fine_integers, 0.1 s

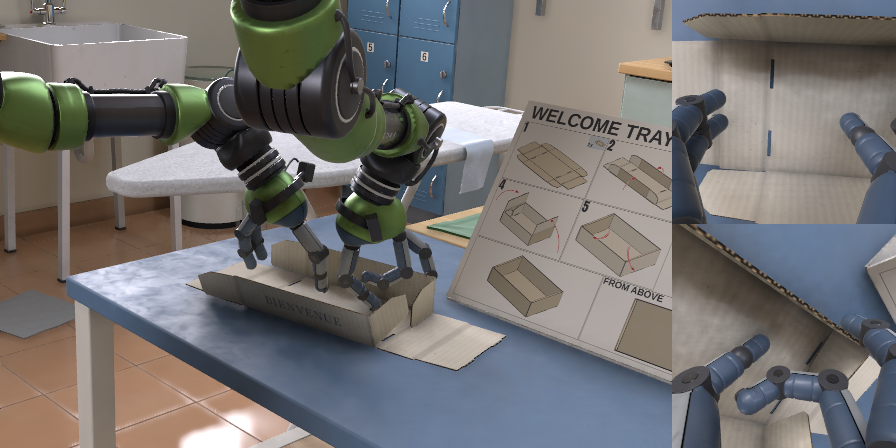R 572 -65 23, 24 -15 -96, 66 -70 27, 20, tips 0 -21 144, 12 55 147, -12 -22 98. L 523 72 40, 35 9 -93, 3 -100 -8, 98, tips 0 58 145, 12 -56 146, -12 -57 147. Base. Camera -460 -764 504, 76 58 -30, 62 -78 5
57200,-6467,2252,26942,10765,2423,2045,0,-2088,14359,1151,5511,14701,-1151,-2177,9757,52299,7174,4002,-30074,-230,-5388,9777,0,5835,14539,1152,-5638,14640,-1151,-5666,14683,0,0,0

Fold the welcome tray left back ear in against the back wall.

57289,-6829,1034,26783,10639,2504,3893,0,-3788,14759,1152,5952,14750,-1152,-2153,9772,52493,7097,3777,-30069,-229,-5359,9744,0,5819,14572,1152,-5617,14679,-1151,-5585,14626,0,-7,0
